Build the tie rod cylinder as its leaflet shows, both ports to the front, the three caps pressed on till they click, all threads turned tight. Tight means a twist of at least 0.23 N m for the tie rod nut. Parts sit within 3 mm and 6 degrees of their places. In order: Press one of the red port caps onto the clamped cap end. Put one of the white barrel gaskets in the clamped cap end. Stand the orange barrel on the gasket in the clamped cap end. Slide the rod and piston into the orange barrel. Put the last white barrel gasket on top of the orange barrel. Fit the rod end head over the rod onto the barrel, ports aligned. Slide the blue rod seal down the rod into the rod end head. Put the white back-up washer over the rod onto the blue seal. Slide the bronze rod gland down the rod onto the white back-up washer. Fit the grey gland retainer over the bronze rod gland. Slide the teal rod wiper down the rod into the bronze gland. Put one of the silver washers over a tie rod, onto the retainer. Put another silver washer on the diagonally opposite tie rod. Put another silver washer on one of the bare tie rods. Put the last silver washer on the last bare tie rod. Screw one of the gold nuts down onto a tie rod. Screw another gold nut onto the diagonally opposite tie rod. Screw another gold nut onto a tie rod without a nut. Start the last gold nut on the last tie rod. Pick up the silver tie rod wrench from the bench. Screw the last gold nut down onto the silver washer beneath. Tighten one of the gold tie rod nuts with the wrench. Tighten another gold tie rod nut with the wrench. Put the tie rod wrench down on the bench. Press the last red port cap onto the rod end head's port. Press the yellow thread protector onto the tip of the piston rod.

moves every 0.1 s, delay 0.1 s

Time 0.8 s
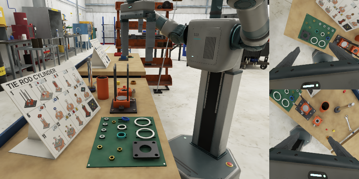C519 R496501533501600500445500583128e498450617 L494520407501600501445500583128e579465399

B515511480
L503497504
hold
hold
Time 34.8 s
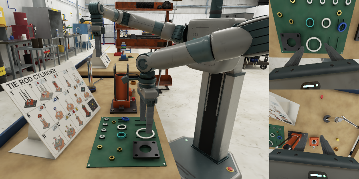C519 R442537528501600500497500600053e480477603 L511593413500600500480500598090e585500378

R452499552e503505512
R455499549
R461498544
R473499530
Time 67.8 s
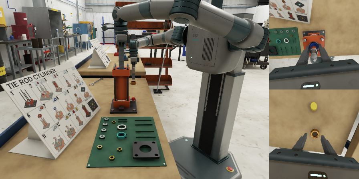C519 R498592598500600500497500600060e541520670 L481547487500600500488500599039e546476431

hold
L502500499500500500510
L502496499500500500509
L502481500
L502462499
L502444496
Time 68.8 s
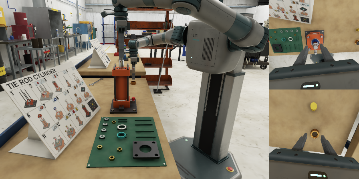C519 R498592598500600500497500600060e541520670 L482527483500600500488500599052e550465430

L505515443
L505535444
L505547449
L505553455
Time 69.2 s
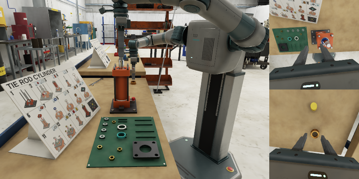C519 R498592598500600500497500600060e541520670 L483532467500600500488500599052e554470418

L505556459
L504558461e507533473
L504558461e507531476
L504558461
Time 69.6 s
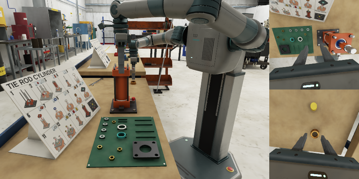C519 R498592598500600500497500600060e542520670 L484549454500600500488500599052e557481408

L504558461
L504558461
L504558461
L504558461
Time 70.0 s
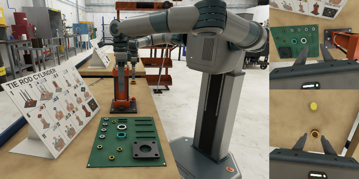C519 R498592598500600500497500600060e542520670 L484568441500600500488500599052e559491401

L504557462
L504554464
L504547468
L503533478
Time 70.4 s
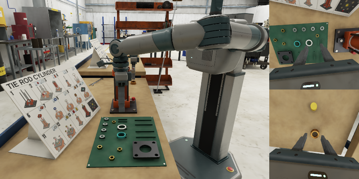C519 R498592598500600500497500600060e542520670 L485586430500600500488500599052e562502397

hold
L501506495
hold
hold
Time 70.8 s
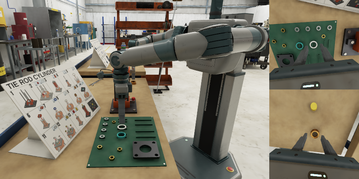C519 R498592598500600500497500600060e542520670 L485592426500600500488500599052e563505396

hold
L502509499500491500500
L502518498500484500500
L502525498500483500500
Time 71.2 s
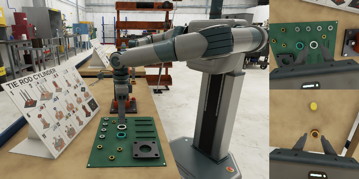C519 R498592598500600500497500600060e542520670 L485594425500600500484500599052e563505396

L502524499
L502517499
L502509500500498501460
L501503500500499501460
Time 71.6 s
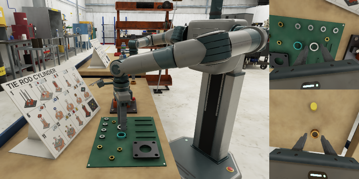C519 R497592598500600500497500600060e542520670 L485601425500600500472500596038e562510396

L501501500500499500462
L501501500500500500500
hold
hold
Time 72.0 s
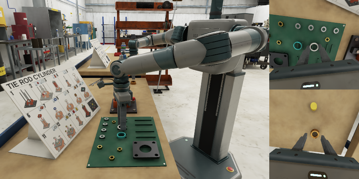C519 R498592598500600500497500600060e542520670 L485601425500600500471500596038e562510396

L501483504
L501465510e498477502
L500445521e496465505
L500434532e493459510
L499430540
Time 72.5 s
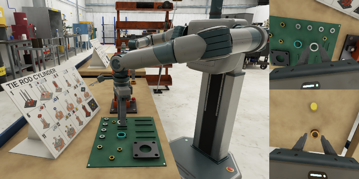C519 R497592598500600500497500600060e542520670 L485591429499600500471500596038e562501397

L498428544
L498428546
L499428546
L499428546
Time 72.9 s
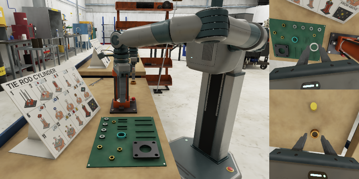C519 R498592598500600500497500600060e542520670 L484571441499600500471500596038e559492401

L499428547
L499428546e488459535
L498429547e489459538
L499430550
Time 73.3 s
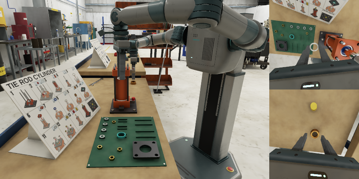C519 R498592598500600500497500600060e542520670 L483546457500600500471500596038e555475413

L499435553
L498448557
L498464558
L498484552
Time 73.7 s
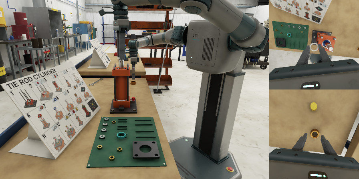C519 R498592598500600500497500600060e541520670 L482527474500600500471500596038e551466427

L499500541
L500505526
hold
hold
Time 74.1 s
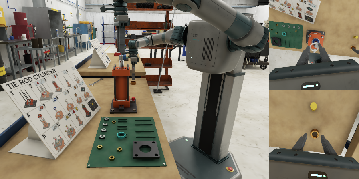C519 R497592598500600500497500600060e541520670 L481526486500600500471500596038e548466434

hold
hold
R501511502 L501506500
R502522504 L501514500
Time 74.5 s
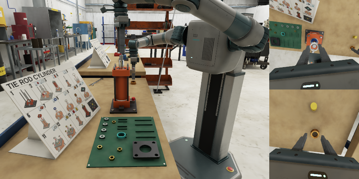C519 R497592598500600500497500600060e541520670 L481526487500600500471500596038e548466434

R502527504e497491500 L501521500
R502524502 L501525499
R502516501 L502525499
R501508500500500500460 L502525499e497511498
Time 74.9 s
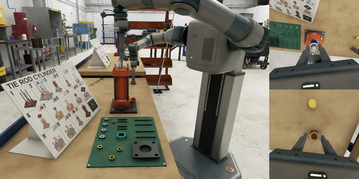C519 R498600599500600500497500600060e541518670 L481534487500600500471500596038e547470433

R501502500500500500460 L502528500
R501499500500500500460 L502532500
R501499500500500500490 L501532500
R501499500500500501490 L501525499
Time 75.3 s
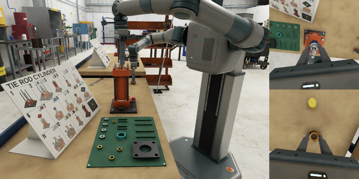C519 R498601599500600500497500600041e541517670 L481543487500600500471500596038e546474432

R501499500500500501490 L501515499
hold
hold
hold
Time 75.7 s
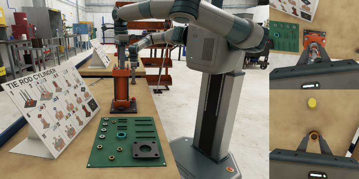C519 R498601599500600500497500600041e541517670 L481547487500600500471500596038e546476431

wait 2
R500483495 L501500500500500500510
R500466489 L501496500
R497452474 L502481500
R496446459 L502463499
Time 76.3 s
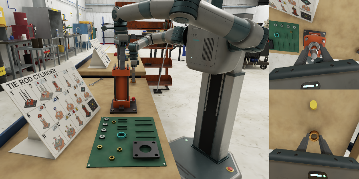C519 R497594596499600500497500600041e539517670 L481546487500600500471500596048e546475431

R494445446 L502444496
R493447438 L502437490
R492448434 L503446476500499500500
R492449433e431458447 L504462461
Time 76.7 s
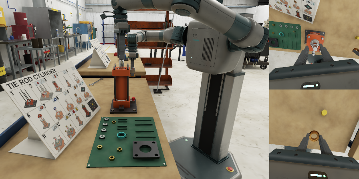C519 R494577578499600500497500600041e518508659 L481529484500600500471500596048e549467432

R492449432 L504480444500498500500
R492450432 L504491432500498500500e519498463
R492450432 L505498426500498500500
R493450432 L505501426500498500500
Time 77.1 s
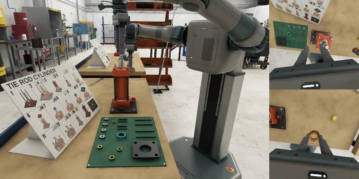C519 R492564560500600500497500600041e503497646 L482524468500600500470500595048e553465424

R493449433 L505502427500498500500
R492449433e468456434 L504503429499497500500
R492450432e474455433 L504503429
R493450432 L504503430499498500500
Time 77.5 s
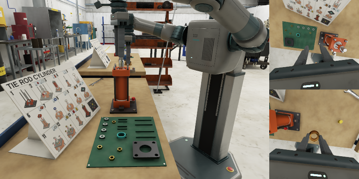C519 R488547536500600501497499600041e488479621 L483525443500600500467500594048e561468409

R493449432 L505503434500498500500
R493450432 L505503442500498500500
R492451431e492465431 L504501460
R492454431e495468429 L503500478
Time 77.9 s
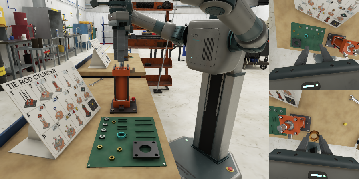C519 R485531515500600501497499600041e483467600 L483526424500600501465499594048e565470402

R492462429e497473428
R492473431e498481430 L502499497
R494489442e498491440
R495502456e497500455
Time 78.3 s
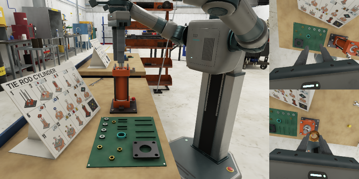C519 R482522494500600501497499600041e483459578 L484526422500600500465500594048e566471401

R498507473e497504473
Re498504486
hold
hold
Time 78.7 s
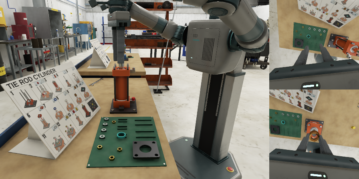C519 R482523487500600500497500600041e482459572 L484527422500600500465500594048e566471401

R501499500
hold
hold
hold
R501499501
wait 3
R501505501
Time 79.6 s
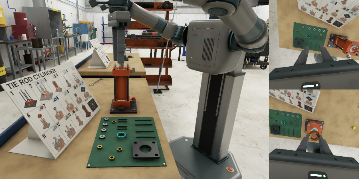C519 R481524487500600500497500600041e482460572 L484526422500600500465500594048e566471401

R502512501
R502521501
R502526500
R501529500
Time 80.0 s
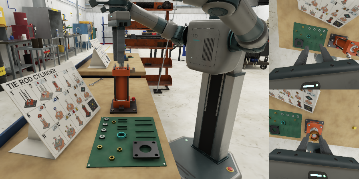C519 R481528487500600500497500600041e481463572 L484526422500600500465500594048e566471401

R501531500e493515497
R501533500e493516497
R501534500e493517497
R501531500e494516497
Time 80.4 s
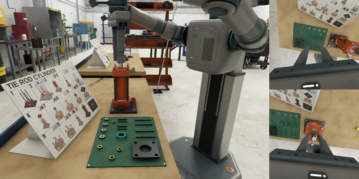C519 R481537487500600500497500600041e479466572 L484526422500600500465500594048e566470401

R501524500e495513497
R501514500
R501506500
hold
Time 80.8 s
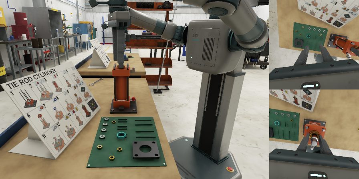C519 R481545487500600500497500600041e478470572 L484526422500600500465500594048e566470401

hold
hold
R501501500500500500510
R501497500
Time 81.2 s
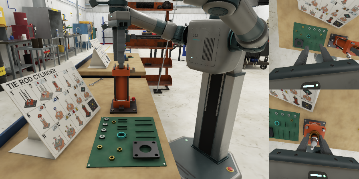C519 R481545487500600500497500600041e478470572 L484526422500600500465500594048e566470401

R501487500
R501473500
R502458500500500500500
R502449501e509478499
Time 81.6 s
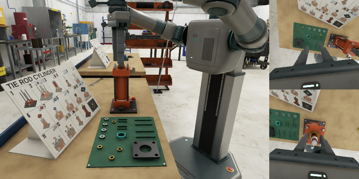C519 R481539487500600500497500600051e479467572 L484527422500600500465500594048e566470401

R502448500e510477498
R501452500e510478497
R502466500
hold
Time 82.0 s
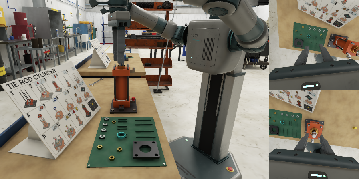C519 R481525487500600500497500600051e482460572 L484526422500600500465500594048e566471401

hold
hold
hold
R501499500
B501499500
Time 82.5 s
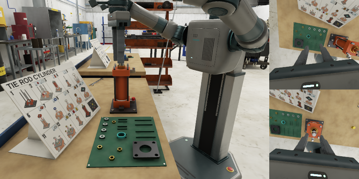C519 R481523487500600500497500600051e482459572 L484526422500600500465500594048e566471401

B506492500
B515481500
B524470500
B528465500
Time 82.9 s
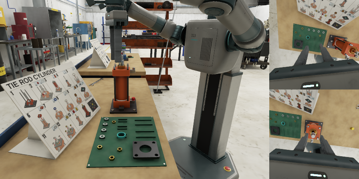C519 R474522489499600500497500600051e474459575 L476526424499600501465499594048e557471405

B526467500
B519477500
hold
hold
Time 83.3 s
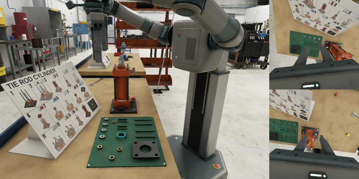C519 R459524495501600500497500600051e461459580 L461527430501600500465501594048e545470409

hold
hold
hold
hold
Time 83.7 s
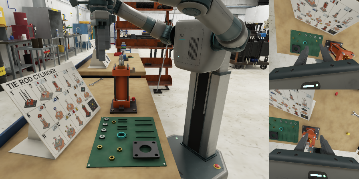C519 R462523494500600500497500600051e462459579 L464526429500600500465500594048e546471409

hold
hold
hold
L502499500
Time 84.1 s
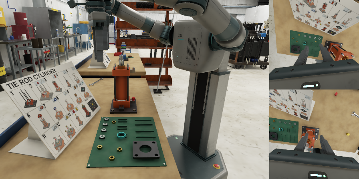C519 R461523494500600500497500600051e462459579 L464526429500600500465500594048e546470409

hold
hold
hold
R501500503500501500483 L503501499500499500540
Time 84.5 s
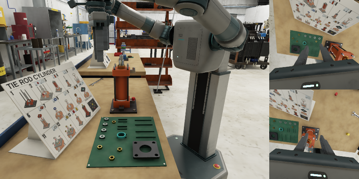C519 R461523494500600500497500600051e462459579 L463527429500600500465500594048e546471409

R497508514500507500500 L510510492500494500540
R491517528500514500500 L519523484500487500540
R485526541500520500500 L527535476500481500521
R483531550500524500500e497518547 L532542472500477500500
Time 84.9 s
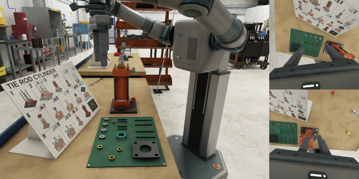C519 R459527501500600500509500600034e461462586 L467532425500600500455500589109e549473403

R481533554500526500500 L534545470500475500500
R481535556500527500500 L536547469500474500500
R481535557500528500500 L536548468500473500500
R481536557500528500500 L536548468500473500500
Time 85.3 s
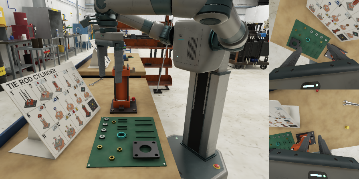C519 R452538518500600500537500593034e461469603 L478547416500600500432500574109e560479392

R480535557500528500500e507524549 L536548468501473500500e533522473
R480535557501527500500e509524547 L536548468500473500500
R481535557501528500500e511524546 L537548468500474500500
R481535557500528500500e512526543 L537548468500474500500
